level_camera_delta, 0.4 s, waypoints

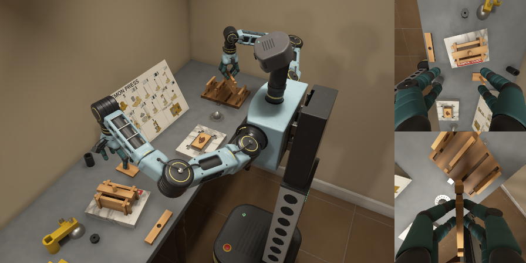R 151 908 1440, 1 100 -1, 96 -1 27, 5, tips 19 -12 130, 19 10 130, -19 10 131, -19 -12 130. L -291 830 784, 0 100 0, -87 0 49, 70, tips 19 43 131, 19 -43 131, -19 -43 131, -19 43 131. Base. Camera 1113, -1 67 74, 100 1 0

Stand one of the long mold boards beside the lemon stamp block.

R470500415499438499495t500520489i500470480m500470479r500531480 L500500500500500500499t500500500m500500500r500500500 B500500500
